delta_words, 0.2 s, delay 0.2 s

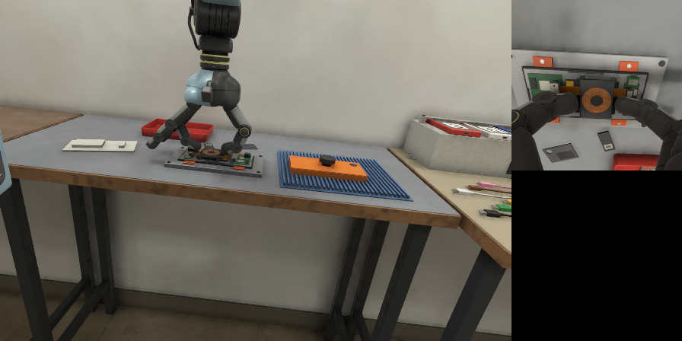R -80 223 654, 0 100 -1, -100 0 6, 45, tips 0 -35 158, 30 124 158, 0 33 160, -30 123 159. Camera 254, 4 37 93, 100 -10 0

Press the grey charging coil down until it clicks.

R left 30 up 3 away 5 open 1t500500500i500501499m500500500r500502498
